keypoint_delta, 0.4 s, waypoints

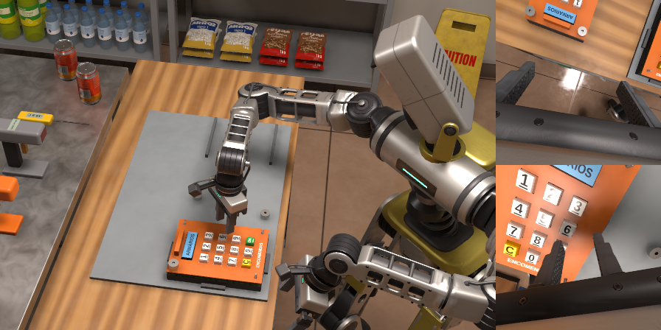R -13 1382 1194, -6 100 -3, -51 0 86, 39. L 117 1238 838, -43 90 1, 3 0 100, 110. Base. Camera 1472, 2 70 71, 100 -3 0

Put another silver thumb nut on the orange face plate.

R535500542538500525482501449 L500500500 B500500500
